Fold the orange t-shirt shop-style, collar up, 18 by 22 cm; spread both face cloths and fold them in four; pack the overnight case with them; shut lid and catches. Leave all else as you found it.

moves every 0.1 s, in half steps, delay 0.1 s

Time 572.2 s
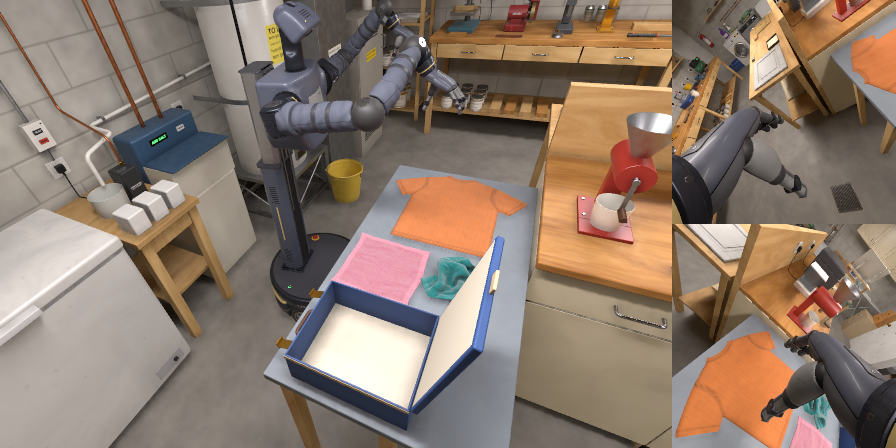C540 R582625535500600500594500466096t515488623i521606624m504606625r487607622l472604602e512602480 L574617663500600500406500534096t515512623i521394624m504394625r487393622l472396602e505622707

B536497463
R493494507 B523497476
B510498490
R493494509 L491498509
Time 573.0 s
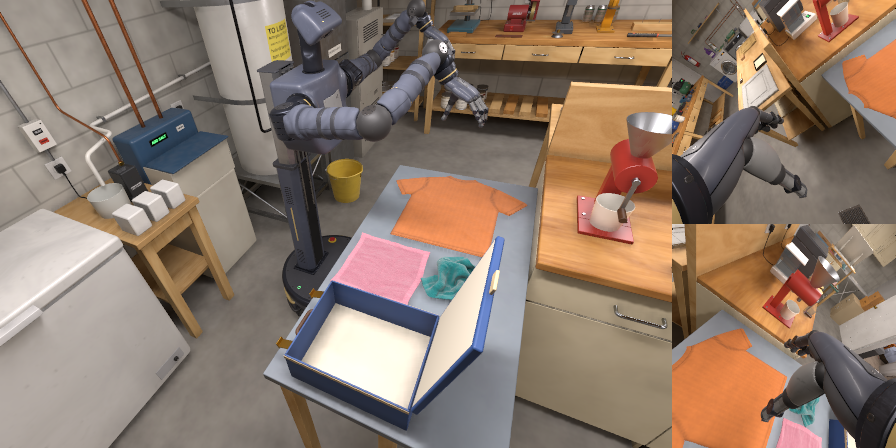C540 R589624513500600500589500455096t515488623i521606624m504606625r487607622l472604602e515602467 L597617642500600500411500545096t515512623i521394624m504394625r487393622l472396602e534623692

hold
hold
hold
hold
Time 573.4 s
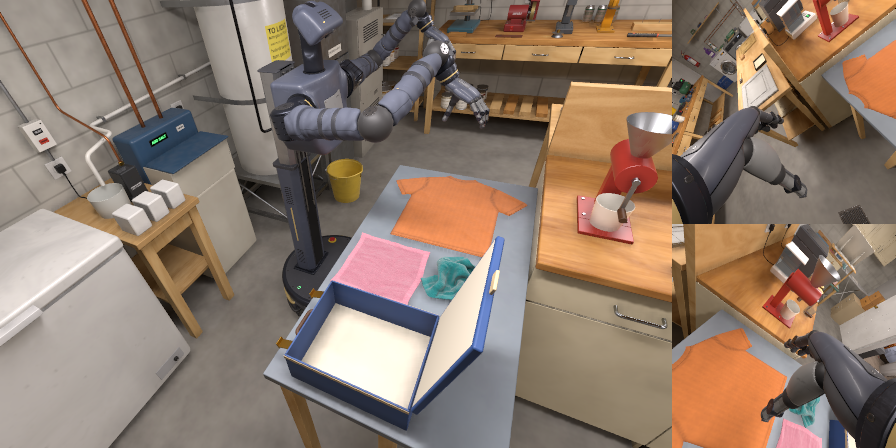C540 R590625513500600500589500455096t515488623i521606624m504606625r487607622l472604602e515602467 L597617641500600500411500545096t515512623i521394624m504394625r487393622l472396602e534623692

B500500500
R500502500502500500500
R499504506506500499500
R500508516514500498500e500504498
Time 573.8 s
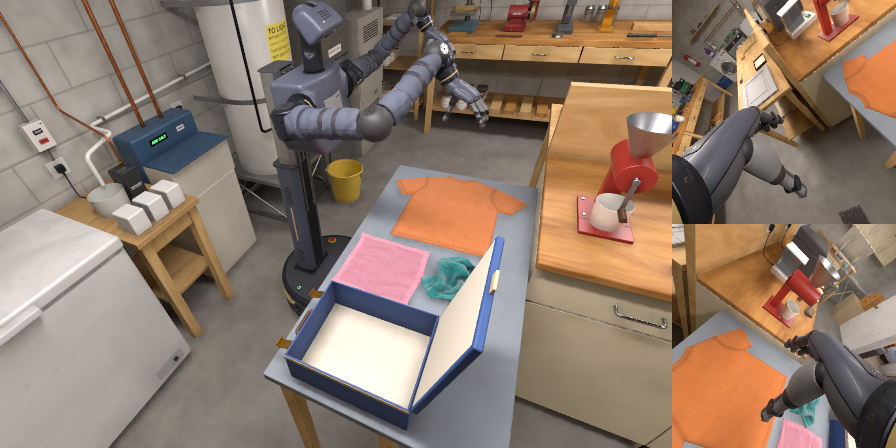C540 R590625513500600500589500455096t515488623i521606624m504606625r487607622l472604602e515602467 L598617641500600500411500545096t515512623i521394624m504394625r487393622l472396602e534623692

R501514524522502497500e495506493
R499518530528502499500e493510489
R497522541536502500500e492514487
R492522549544504501500e488518481
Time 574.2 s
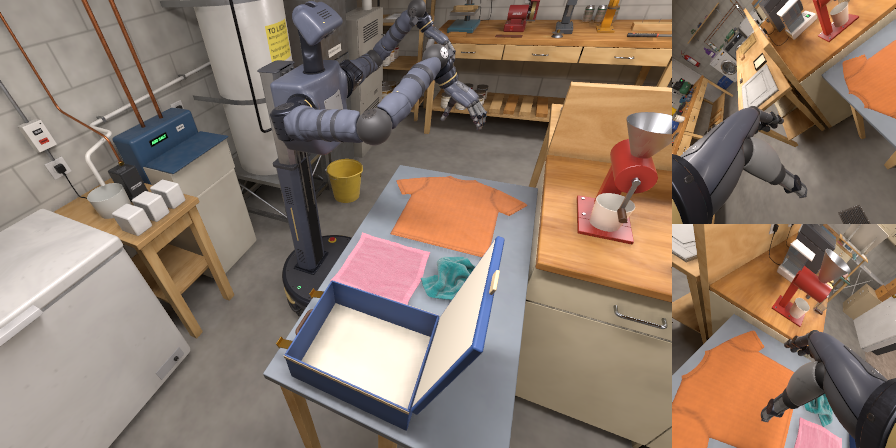C540 R590628518501599515589506455096t515488623i521606624m504606625r487607622l472604602e514603465 L597617641500600500411500545096t515512623i521394624m504394625r487393622l472396602e534623692

R488520558555508504500e488522481
R485516564563512507500e486526480
R481508567570516510500e483530478
R477500567576518515500e479530474
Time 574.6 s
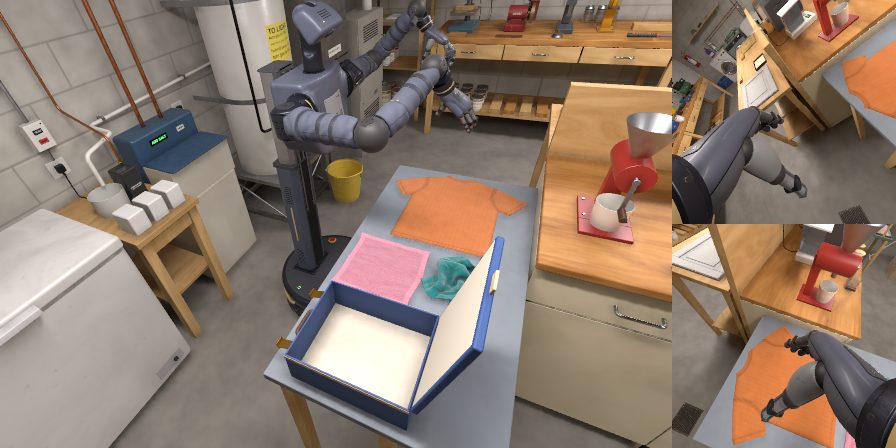C540 R588632532501586551586526456096t515488623i521606624m504606625r487607622l472604602e512608462 L597617641500600500411500545096t515512623i521394624m504394625r487393622l472396602e534623692

R473490565583522523500e477530474
R471478562588526530500e473532473
R472466554595528537500e473534473
R476454539600532547500e471538475
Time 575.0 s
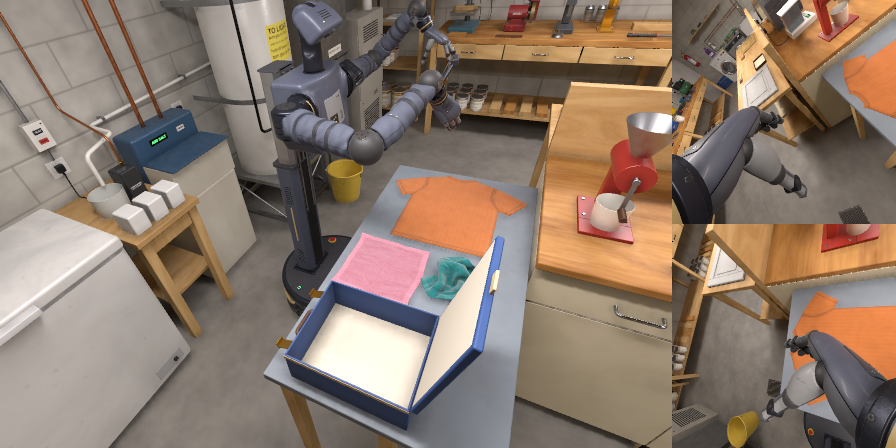C540 R582628548502542591572562470096t515488623i521606624m504606625r487607622l472604602e508614457 L597617641500600500411500545096t515512623i521394624m504394625r487393622l472396602e534623692

R482448520603534557500e469536475
R490446501604534563500e465534474
R500452480607536570500e463540476
R508458461609536576500e461542478
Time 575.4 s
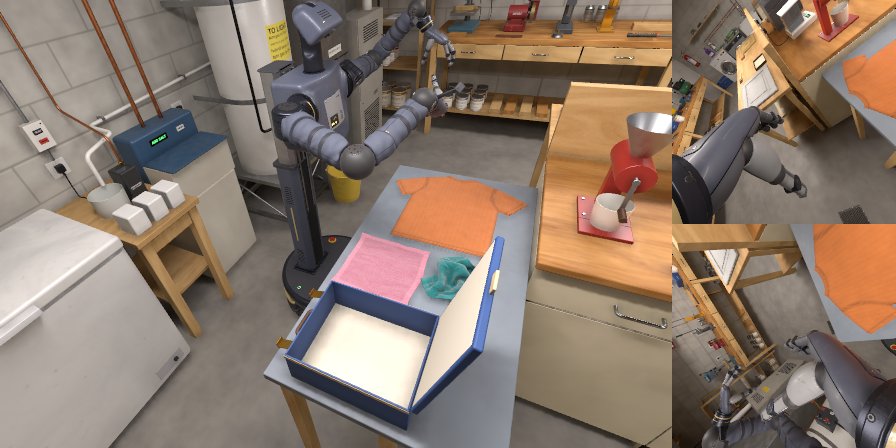C540 R580613553529466590532592524096t515488623i521606624m504606625r487607622l472604602e499623450 L597617641500600500411500545096t515512623i521394624m504394625r487393622l472396602e534623692

R515474442610534582500e459538479
R522494425612534584500
R524516411613536586500
R521540403611536586500
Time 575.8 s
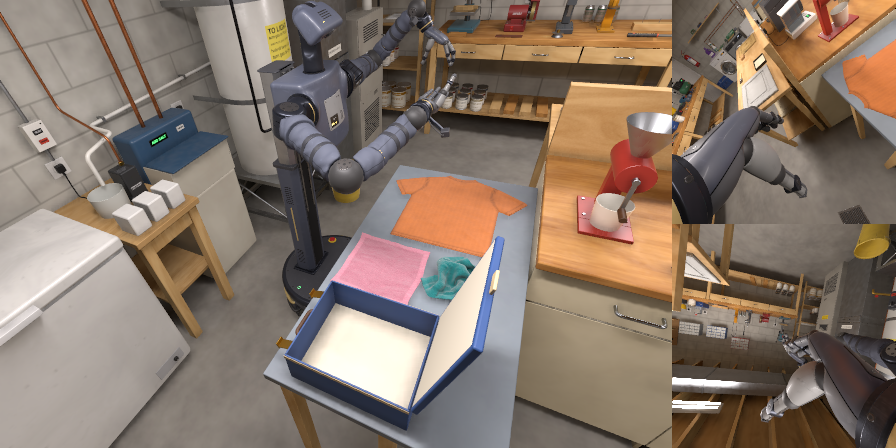C540 R585608537577447534498553585096t515488623i521606624m504606625r487607622l472604602e490630445 L597617641500600500411500545096t515512623i521394624m504394625r487393622l472396602e534623692

R515562400610536582500
R505584401608540580500e454532487
R493600404605542576500e454520487
R478612412601546571500e454518487
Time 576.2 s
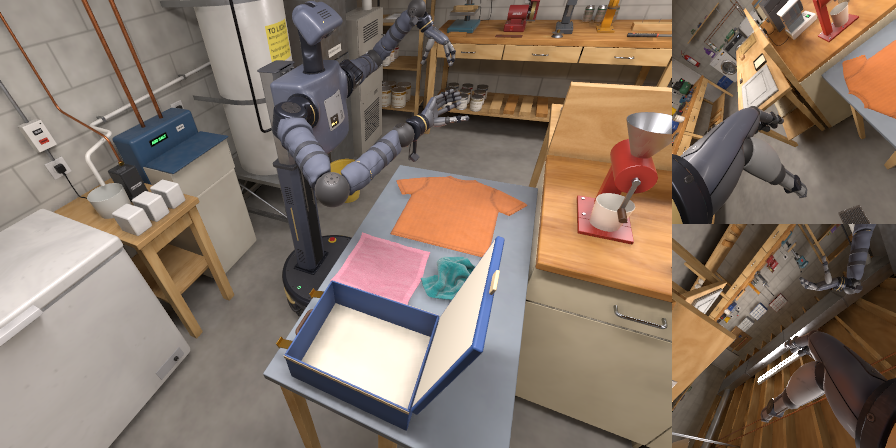C540 R589625514599499483516477596096t515488623i521606624m504606625r487607622l472604602e480636442 L597617641500600500411500545096t515512623i521394624m504394625r487393622l472396602e534623692

R463622422594548568500e457518491
R448624431586552565500e459514491
R437620441577554560500e461512492
R426614450569554555500e463510494
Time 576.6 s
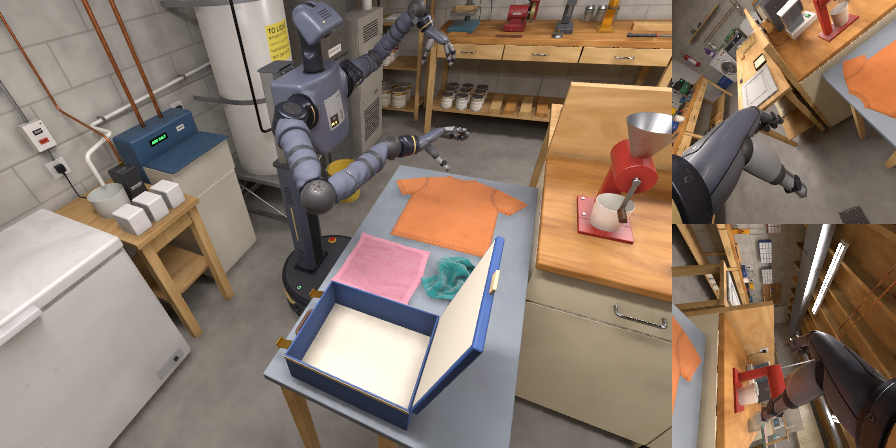C540 R581650498578555471560445557096t515488623i521606624m504606625r487607622l472604602e472639440 L597617641500600500411500545096t515512623i521394624m504394625r487393622l472396602e534623692

R419606459560554551500e465506494
R414596468552552548500e467506496
R415582476541550544500e473504497
R417568481533546539500e478504499
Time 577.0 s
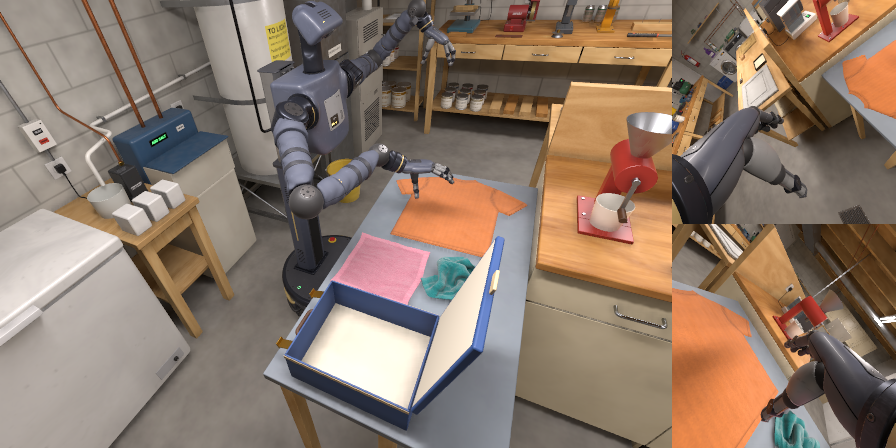C540 R562675489539590482592461503096t515488623i521606624m504606625r487607622l472604602e464641439 L597617641500600500411500545096t515512623i521394624m504394625r487393622l472396602e534623692

R424556485526540533500e480502498
R432546488521536528500e482502498
R441536491515530522500e486502500
R453526493510524519500e490500499
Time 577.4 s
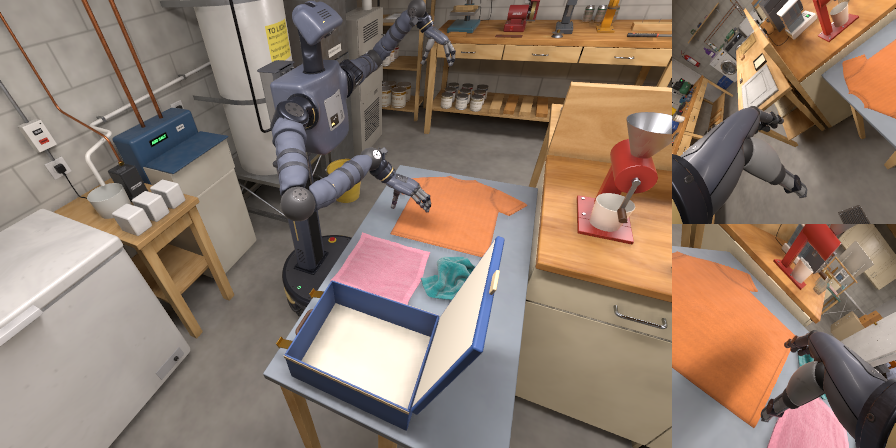C540 R544688486512599495594487467096t515488623i521606624m504606625r487607622l472604602e459642438 L597617641500600500411500545096t515512623i521394624m504394625r487393622l472396602e534623692

R465518496508516515500
R480510498505510509500
R492504499
R498500500
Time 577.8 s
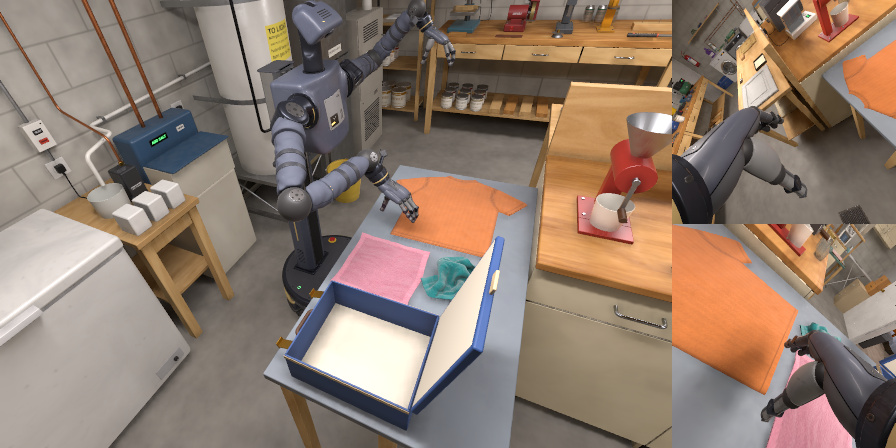C540 R536693485500600500589500454096t515488623i521606624m504606625r487607622l472604602e457642438 L597617641500600500411500545096t515512623i521394624m504394625r487393622l472396602e534623692

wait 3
L500500500
L500504500
L502508502500498502500
L502514502500494504500
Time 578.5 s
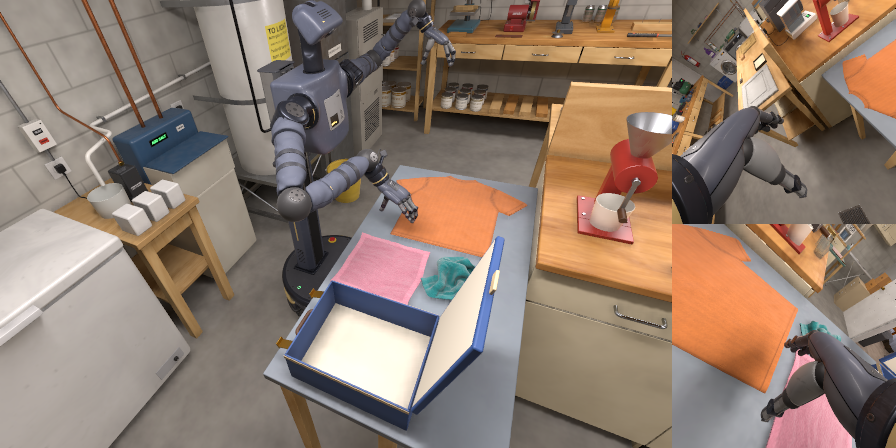C540 R536693485500600500589500454096t515488623i521606624m504606625r487607622l472604602e457642438 L597617641500600500411500545096t515512623i521394624m504394625r487393622l472396602e534623692

L504520502500492504500
L504528502501492506500e502516498
L504532502501492506500
L504536502501490506500
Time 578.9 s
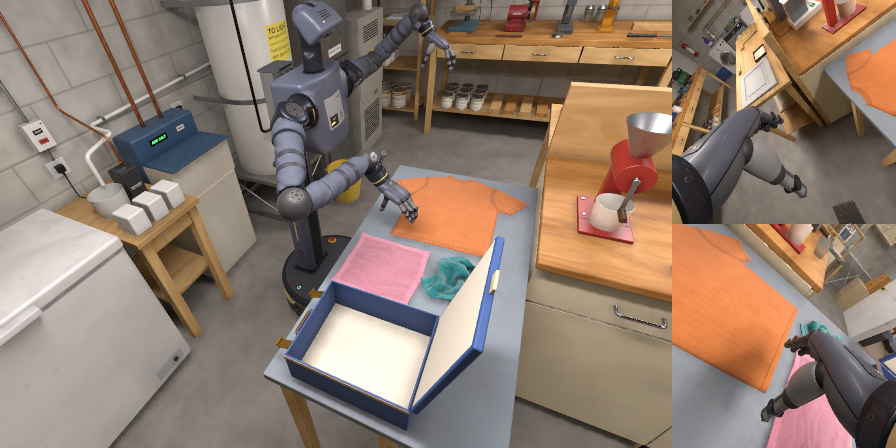C540 R536693486500600500589500454096t515488623i521606624m504606625r487607622l472604602e457642438 L598622642496600500408496540096t515512623i521394624m504394625r487393622l472396602e534624692

L506544499501488508500e498518498
L506550497501488510500e502522496
L506552495501488510500e498526498
L503558494501488510500e498528496
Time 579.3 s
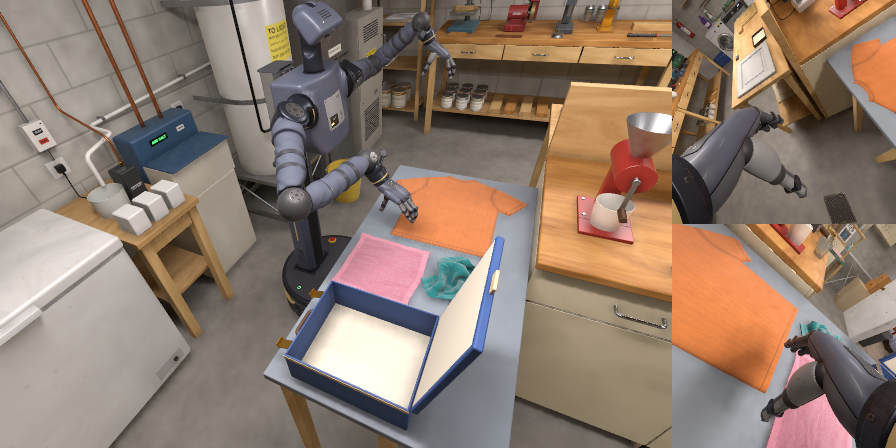C540 R536693486500600500589500454096t515488623i521606624m504606625r487607622l472604602e457642438 L599632641490599500406490532096t515512623i521394624m504394625r487393622l472396602e534628692

L503560490501486510500e501530494
L502564484501486510500e503532492
L500568480501488510500e503534490
L499570474501488508500e505536487
